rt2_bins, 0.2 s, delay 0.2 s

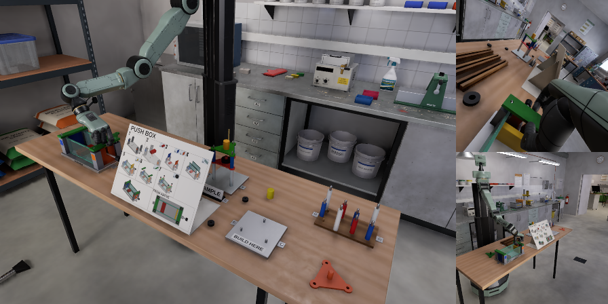R 616 250 108, -4 3 -100, -44 90 5, 15, tips 22 33 129, 23 79 130, 8 54 75, -13 52 67. Base. Camera 734 1510 734, -46 -74 -49, -86 52 2

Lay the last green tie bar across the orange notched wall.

0 128 128 124 128 128 128 255 128 128 128 128 128 128 128 128 128 128 128 128 128 128 128
